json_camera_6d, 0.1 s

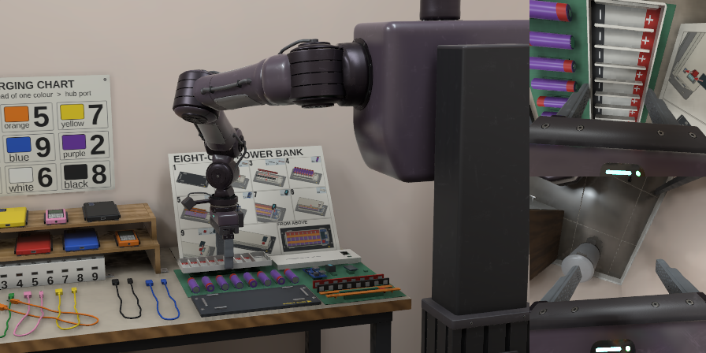R 503 24 2047, 1 98 18, -66 -13 74, 110. L -96 197 1914, 1 98 18, -26 -17 95, 79. Base. Camera 576, -1 -98 -18
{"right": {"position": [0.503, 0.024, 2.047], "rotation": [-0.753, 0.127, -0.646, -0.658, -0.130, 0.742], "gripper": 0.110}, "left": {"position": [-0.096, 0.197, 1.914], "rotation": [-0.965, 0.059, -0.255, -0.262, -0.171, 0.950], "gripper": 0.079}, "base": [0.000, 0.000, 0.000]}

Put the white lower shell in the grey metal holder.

{"right": {"position": [0.503, 0.024, 2.046], "rotation": [-0.753, 0.128, -0.646, -0.658, -0.131, 0.742], "gripper": 0.110}, "left": {"position": [-0.081, 0.197, 1.872], "rotation": [-0.965, 0.059, -0.255, -0.261, -0.170, 0.950], "gripper": 0.068}, "base": [0.000, 0.000, 0.000]}
